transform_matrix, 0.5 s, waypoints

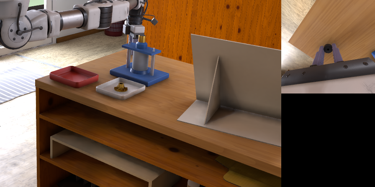R 837 384 22, -2 0 -100, -6 -100 0, 24. Base. Camera -37 -1320 608, 44 81 -38, 89 -45 7
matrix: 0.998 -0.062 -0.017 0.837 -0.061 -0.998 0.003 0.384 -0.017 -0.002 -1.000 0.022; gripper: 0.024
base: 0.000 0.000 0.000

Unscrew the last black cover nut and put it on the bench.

matrix: 0.998 -0.061 -0.014 0.839 -0.061 -0.998 0.006 0.385 -0.014 -0.005 -1.000 0.014; gripper: 0.035
